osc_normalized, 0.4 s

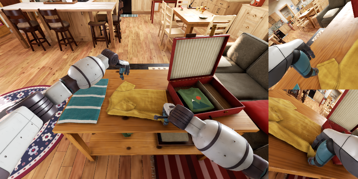R 581 -199 801, 2 0 -100, 98 -19 2, 42, tips 21 26 153, 30 89 155, 6 89 154. L 930 76 877, 4 -1 -100, -89 44 -4, 45, tips 21 -25 153, 30 -91 155, 6 -91 154. Base. Head 0 45. Camera 195 0 1449, 71 0 -71, 0 -100 0

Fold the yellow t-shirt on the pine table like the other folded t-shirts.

[0.005, 0.001, -0.001, 0.000, 0.000, 0.000, 0.44, -0.001, 0.039, 0.000, 0.000, -0.027, 0.000, 0.000, -0.032, 0.000, 0.006, 0.000, 0.001, 0.000, 0.000, 0.000, 0.24, 0.000, 0.000, 0.000, 0.000, 0.000, 0.000, 0.000, 0.000, 0.000, 0.000, 0.000, 0.000, 0.000, 0.000]
